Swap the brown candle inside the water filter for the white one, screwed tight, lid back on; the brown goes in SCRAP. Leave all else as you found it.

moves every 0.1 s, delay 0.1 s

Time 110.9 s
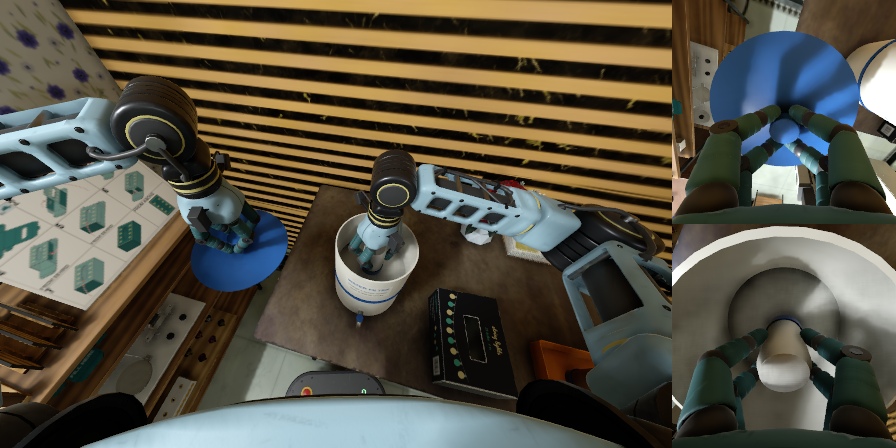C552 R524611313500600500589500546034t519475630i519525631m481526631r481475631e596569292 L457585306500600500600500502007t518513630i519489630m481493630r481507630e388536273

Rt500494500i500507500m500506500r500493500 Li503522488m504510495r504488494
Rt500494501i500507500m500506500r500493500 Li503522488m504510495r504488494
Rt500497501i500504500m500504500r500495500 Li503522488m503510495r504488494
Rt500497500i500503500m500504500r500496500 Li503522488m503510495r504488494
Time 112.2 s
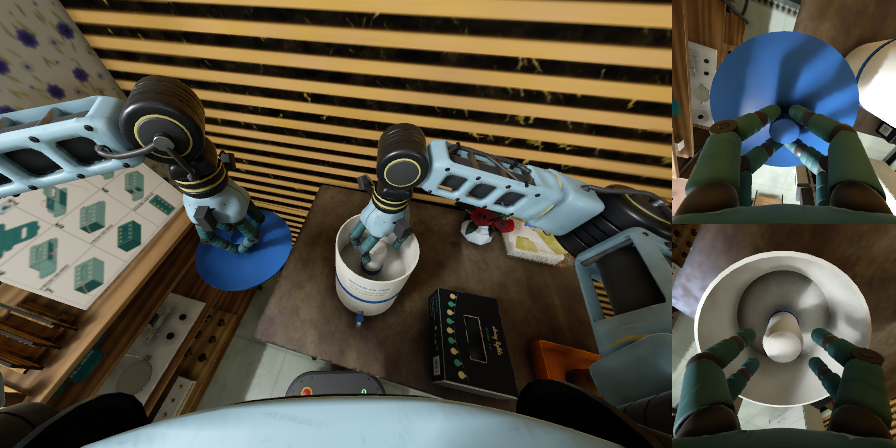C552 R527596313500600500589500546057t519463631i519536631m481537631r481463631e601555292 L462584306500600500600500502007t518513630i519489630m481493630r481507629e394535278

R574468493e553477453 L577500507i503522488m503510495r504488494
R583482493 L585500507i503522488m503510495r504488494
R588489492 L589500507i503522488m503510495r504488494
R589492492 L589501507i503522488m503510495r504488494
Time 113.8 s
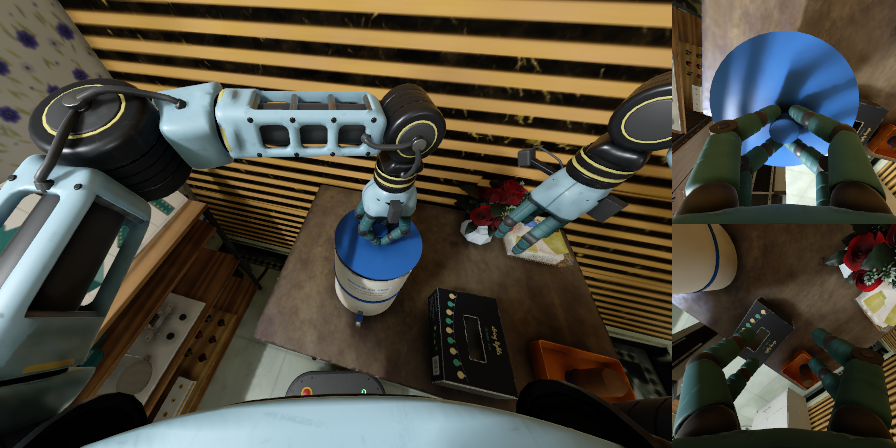C552 R589583308500600500589500545057t519463631i519536631m481537631r481463631e628548246 L524589313500600500600500502007t518513630i519489630m481493630r481507630e448533300

Li503522488m503510495r504488494
R498499499 L497499499i503522488m503510495r504488494
R497499499 Lt499487494i503522488m503510495r504488494
L497499498i502522488m503510495r504488494
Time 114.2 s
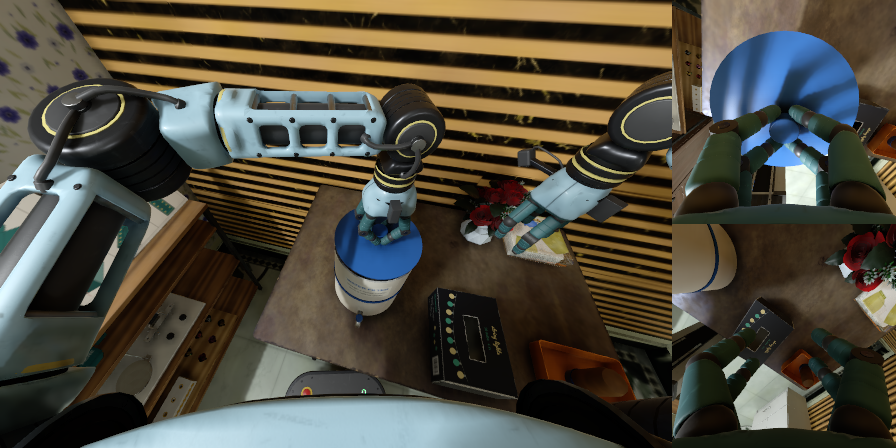C552 R589583308500600500589500545057t519463631i519536631m481537631r481463631e628548246 L523589313500600500600500502007t518513630i519489630m481493630r481507630e448533300

Li502522488m503510495r504488494
Li502522488m503510496r504488494
Li502522488m503510496r504488494
Li502522488m503510496r504488494
Li502522488m503510495r504488494
L499500499i502522488m503510495r504488494
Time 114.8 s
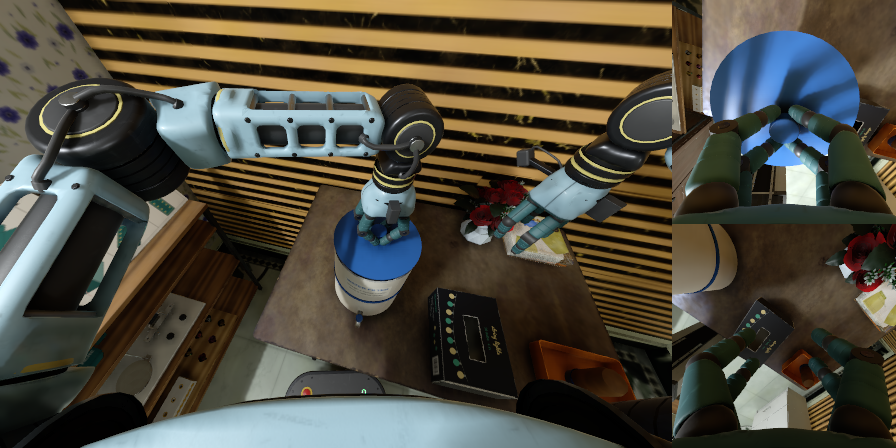C552 R588583308500600500589500545057t519463631i519536631m481537631r481463631e628548246 L523589313500600500600500502007t519512630i519489630m481493630r481507630e447533300

L499502500i502522488m503510495r504488494
L499505500i502522488m503510495r504488494
L499508500i502522488m503510495r504488494
L499510499i502522488m503510495r504488494
L499510499i502522488m503510495r504488494
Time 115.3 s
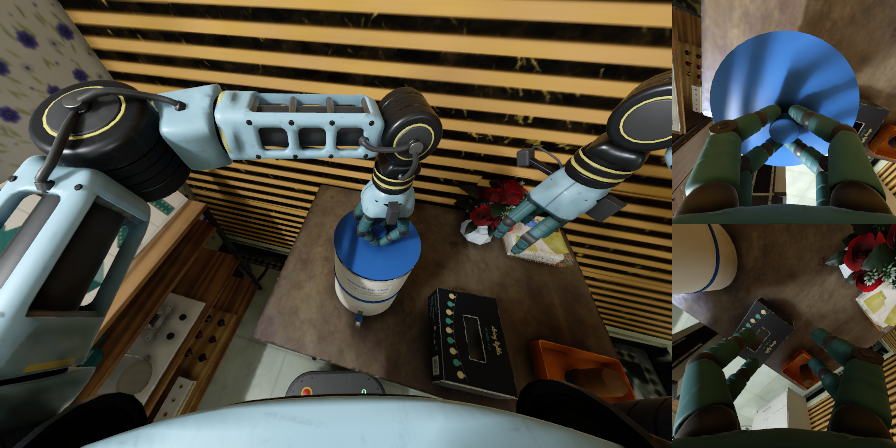C552 R588583308500600500589500545057t519463631i519536631m481537631r481463631e628548246 L523591313500600500600500502007t519512630i519489630m481493630r481507630e448534300

L499509499i502522488m503510495r504488494
L499508499i502522488m503510495r504488494
L499506499i502522488m503510495r504488494
Li502522488m503510495r504488494
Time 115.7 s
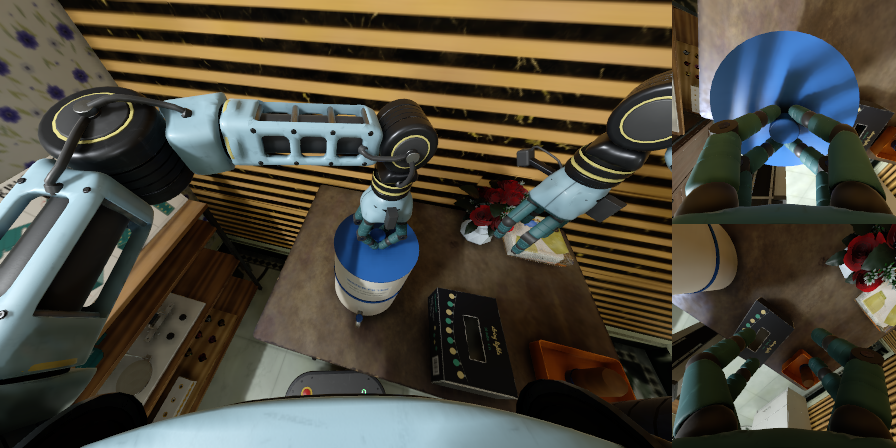C552 R588583308500600500589500545057t519463631i519536631m481537631r481463631e628548246 L523594313500600500600500502007t519512630i519489630m481493630r481507630e448535300

Li502522488m503510496r503488494
Li502522488m503510496r503489495
Li502522488m503510496r503489495
L499502499i502522487m503510495r503489494
Li502522487m503510495r503489494
L499499499i502522488m503510496r503489495
Li502522488m503510496r503489495
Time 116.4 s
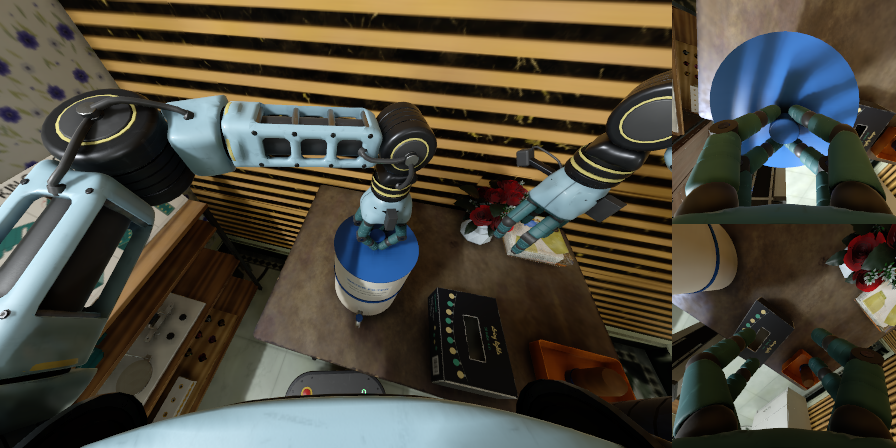C552 R588583308500600500589500545057t519463631i519536631m481537631r481463631e628548247 L523594313500600500600500502007t519512630i519489630m481493630r481507629e448535300

Li502522488m503509496r503489495
Li502522488m503510496r503488495
Lt499491496i502516492m502507497r502492496
Lt500497499i501505498m501502499r501498499
Lt500501500i500499500m500499500r500501500
L499500499t500503500i500497500m500496500r500503500
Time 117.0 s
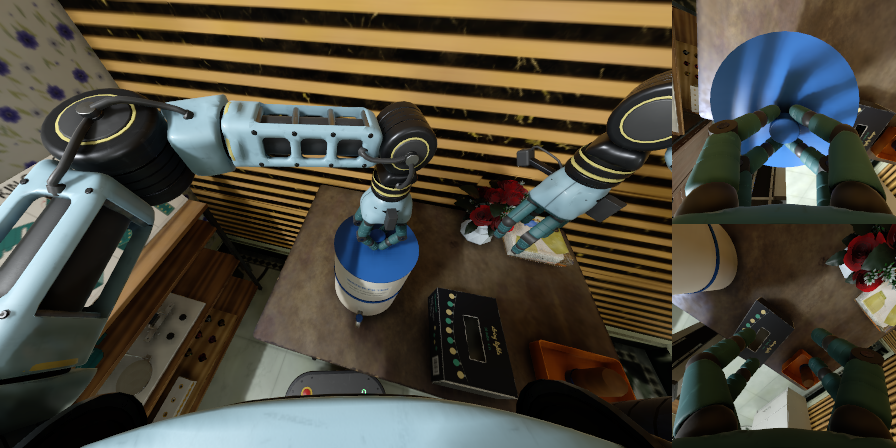C552 R588583308500600500589500545057t519463631i519536631m481537631r481463631e628548246 L523594313500600500600500502010t519513630i519487630m481493630r481508630e448535300

Lt499505500i500495500m500493500r500507500
Lt499509500i500492500m500486501r500513501
Lt499509500i500491500m500485501r500515501
Lt500506501i500495501m500491501r500511501
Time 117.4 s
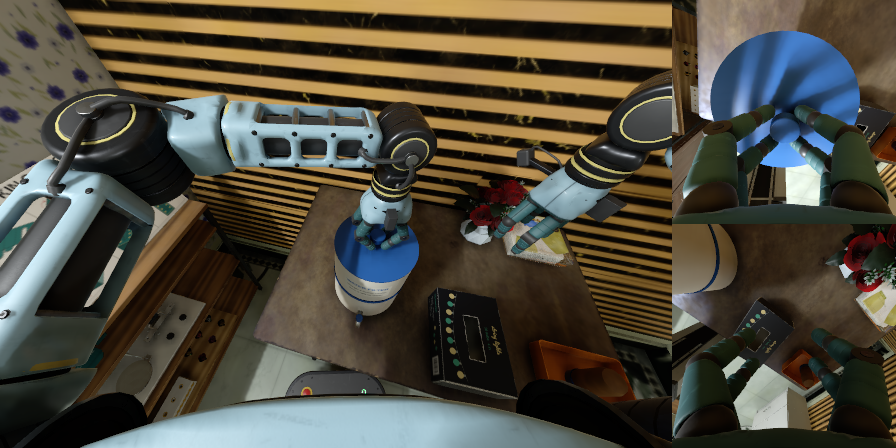C552 R588583308500600500589500545057t519463631i519536631m481537631r481463631e628548246 L523594313500600500600500502025t518522630i519480630m481482630r481518630e448535300

L499498499t500507501i500492501m500490501r500510501
L498495498t500514501i500484501m500483501r500516501
L498489498m500485500
L497476498
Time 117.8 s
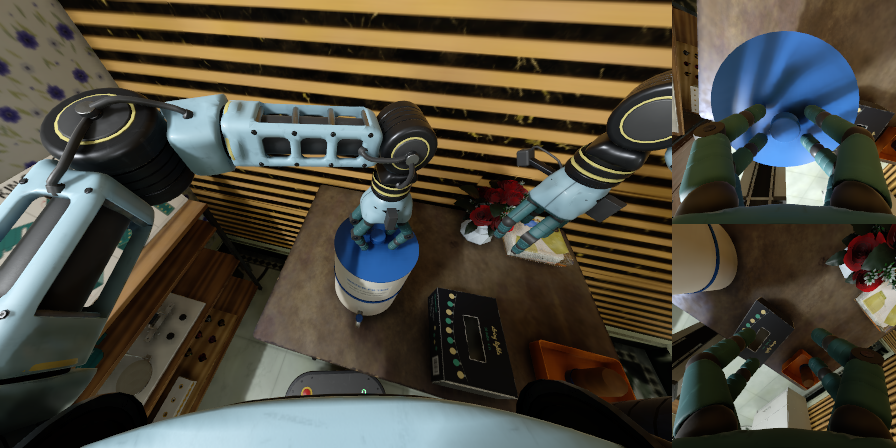C552 R588583308500600500589500545057t519463631i519536631m481537631r481463631e628548246 L523593313500600500600500502051t518534631i519467631m481467632r481533632e448535300

L493463498
L481453495
L468450493m500499500
L459456491
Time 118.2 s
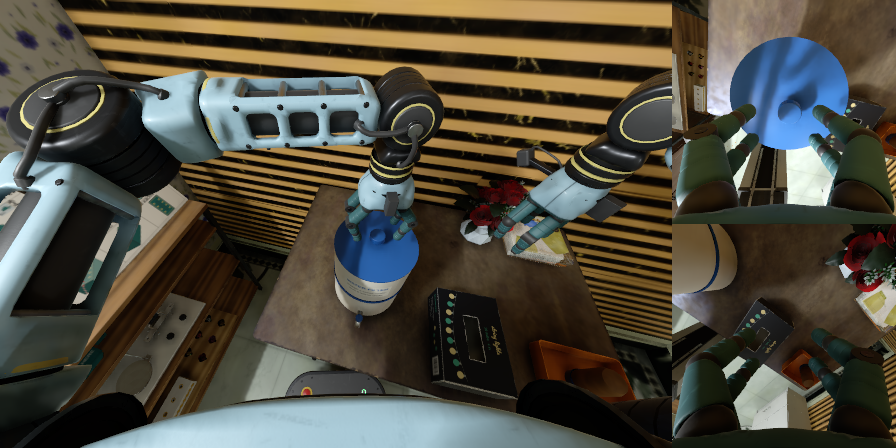C552 R588583308500600500589500545057t519463631i519536631m481537631r481463631e628548246 L519581312500600500600500502058t518537631i519463631m481463631r481537631e443529299

L456466491
L463477492
R499499499 L473485494
hold
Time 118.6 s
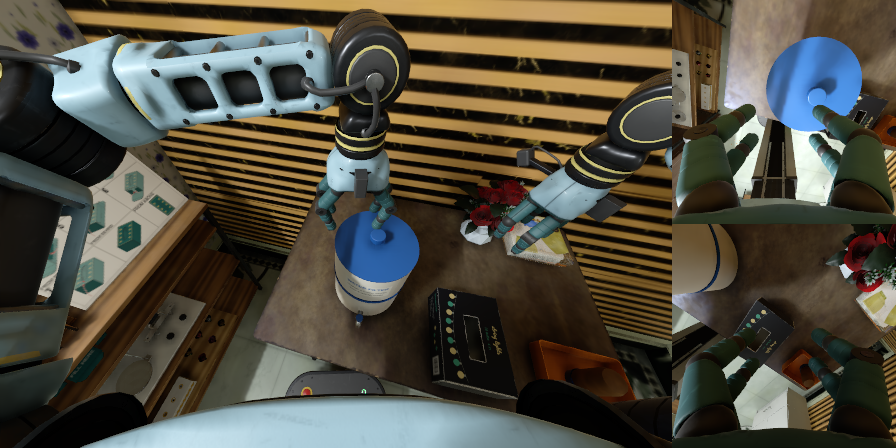C552 R589583308500600500589500545057t519463631i519536631m481537631r481463631e629548246 L508572310501600501600499502059t518538631i519463631m481462631r481537631e433526297

L492496498
hold
hold
hold
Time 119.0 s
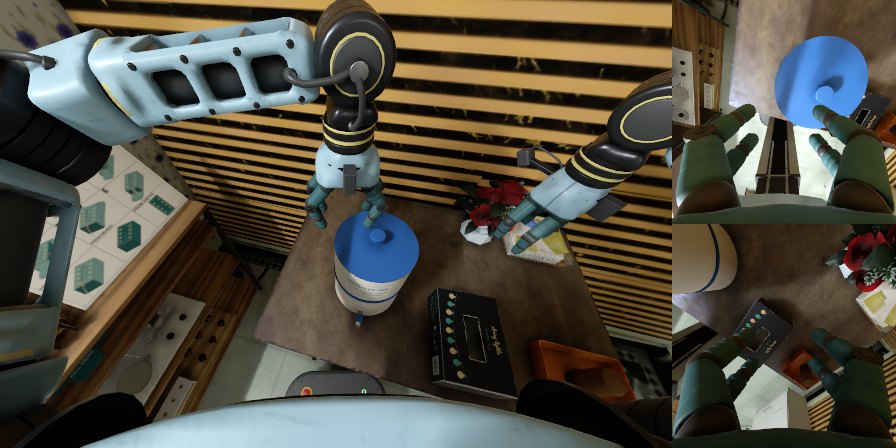C552 R588583308500600500589500545057t519463631i519536631m481537631r481463631e628548246 L506571310500600500600500502059t518538631i519463631m481462631r481537631e431526297

hold
hold
hold
hold
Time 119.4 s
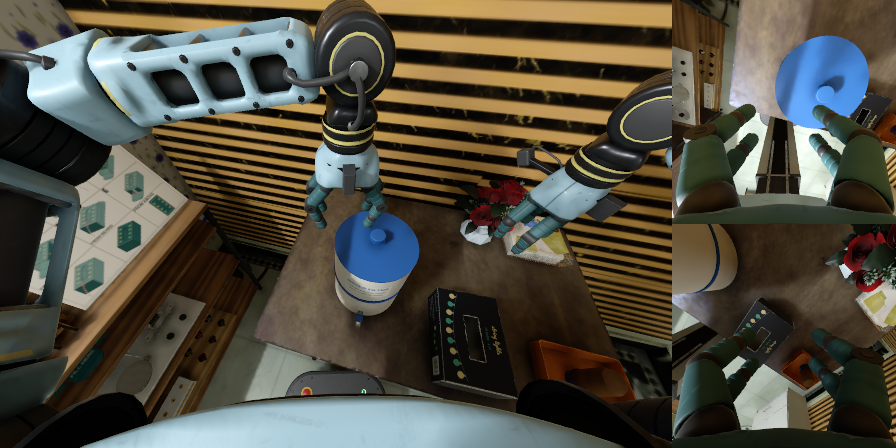C552 R588583308500600500589500545057t519463631i519536631m481537631r481463631e628548246 L506571310500600500600500502059t518538631i519463631m481462631r481537631e431526297

hold
hold
hold
hold
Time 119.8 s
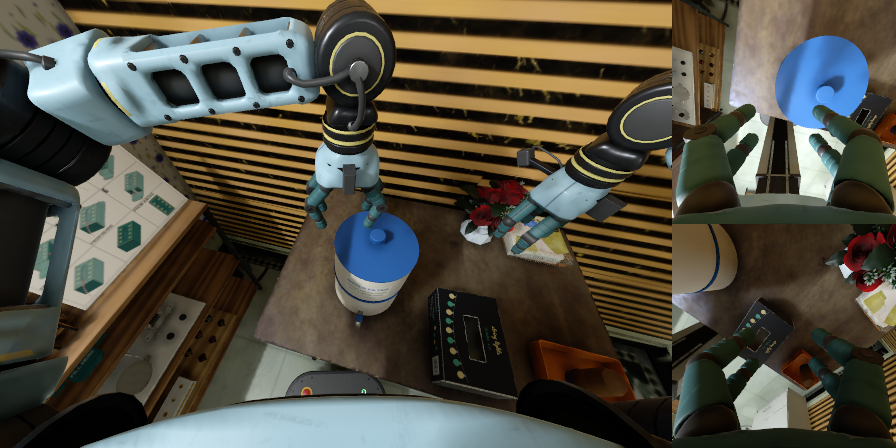C552 R588583308500600500589500545057t519463631i519536631m481537631r481463631e628548246 L506571310500600500600500502059t518538631i519463631m481462631r481537631e431526297

done
